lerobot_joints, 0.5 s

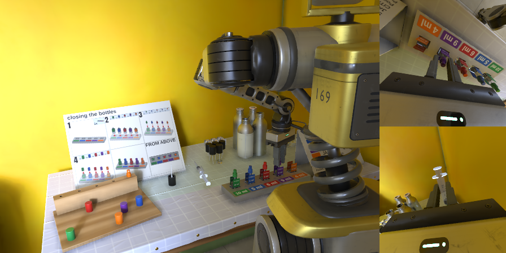R joints 10 55 -30 117 -35 -39 87, 539 -291 1045, 100 0 -2, 0 -100 0, 15. L joints 79 2 -115 82 -98 64 118, 387 -42 829, 0 0 -100, -55 83 0, 22. Torso joints 474. Base. Camera -532 367 1293, 94 -9 -31, -11 -99 -4
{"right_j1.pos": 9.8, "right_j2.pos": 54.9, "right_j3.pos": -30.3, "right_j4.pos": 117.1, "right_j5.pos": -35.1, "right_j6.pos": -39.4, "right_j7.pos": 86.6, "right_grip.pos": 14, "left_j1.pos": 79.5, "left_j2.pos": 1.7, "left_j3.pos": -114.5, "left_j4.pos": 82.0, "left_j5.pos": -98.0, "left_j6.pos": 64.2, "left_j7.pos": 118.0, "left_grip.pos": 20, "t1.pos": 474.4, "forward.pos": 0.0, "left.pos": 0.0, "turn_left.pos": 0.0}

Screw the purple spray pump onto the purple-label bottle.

{"right_j1.pos": 9.8, "right_j2.pos": 55.0, "right_j3.pos": -30.3, "right_j4.pos": 117.2, "right_j5.pos": -35.0, "right_j6.pos": -39.5, "right_j7.pos": 86.5, "right_grip.pos": 0, "left_j1.pos": 78.4, "left_j2.pos": 2.2, "left_j3.pos": -113.0, "left_j4.pos": 82.0, "left_j5.pos": -99.3, "left_j6.pos": 65.5, "left_j7.pos": 162.0, "left_grip.pos": 10, "t1.pos": 473.8, "forward.pos": -0.2, "left.pos": 0.0, "turn_left.pos": 0.0}
